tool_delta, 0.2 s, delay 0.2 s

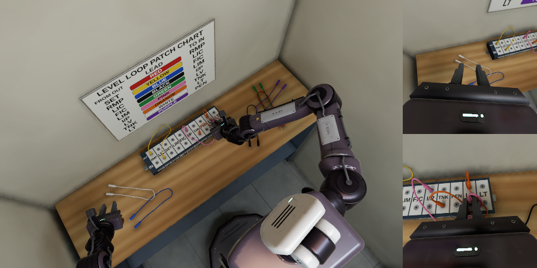R -5 1242 556, -42 70 58, 81 0 58, 9. L -399 1082 156, -19 70 69, 96 0 26, 29. Base. Camera 1319, -5 93 38, 100 5 0

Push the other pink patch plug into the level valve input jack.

R495500502500500500491 B500500500
